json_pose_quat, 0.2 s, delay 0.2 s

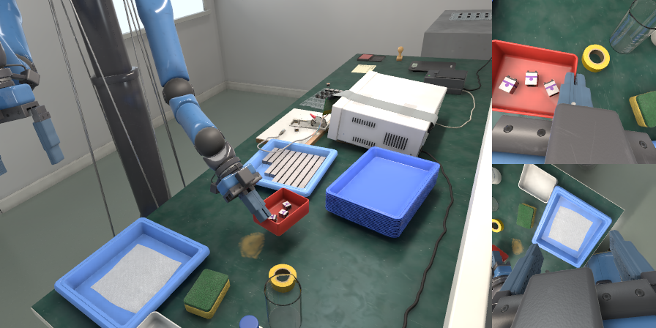R 706 -8 373, 21 7 -97, -9 -99 -9, 94. L 651 399 103, 64 41 -65, 55 -84 1, 2. Camera 1265 300 632, -85 10 -52, 18 98 -11
{"right": {"position": [0.706, -0.008, 0.373], "rotation": [0.042, -0.992, 0.050, -0.105], "gripper": 0.094}, "left": {"position": [0.651, 0.399, 0.103], "rotation": [0.117, -0.870, -0.260, -0.403], "gripper": 0.002}}

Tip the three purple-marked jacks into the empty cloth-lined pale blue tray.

{"left": {"position": [0.654, 0.372, 0.107], "rotation": [0.105, -0.871, -0.268, -0.398], "gripper": 0.000}}
